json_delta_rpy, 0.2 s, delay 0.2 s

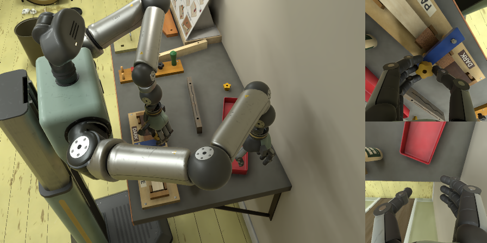R 561 -270 161, -1 1 -100, 100 -1 -1, 60, tips 0 -39 145, 23 38 147, 0 38 147, -23 38 147. L 292 -20 106, 0 0 -100, -59 81 0, 29, tips 0 22 145, 23 -15 145, 0 -25 147, -23 -15 146. Base. Camera 176 -827 1132, 17 63 -76, 95 -31 -5

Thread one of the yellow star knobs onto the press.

{"right": {"grip": 0.48}, "left": {"position": {"x": 0.5, "y": 0.0, "z": 0.1}, "rotation": {"roll": 0.0, "pitch": 0.2, "yaw": -5.7}, "grip": 0.11, "thumb": {"thumb_x": 0.0, "thumb_y": -1.0, "thumb_z": -0.5}, "index": {"index_x": 0.0, "index_y": 1.3, "index_z": -0.1}, "ring": {"ring_x": 0.0, "ring_y": 1.2, "ring_z": -0.9}}}
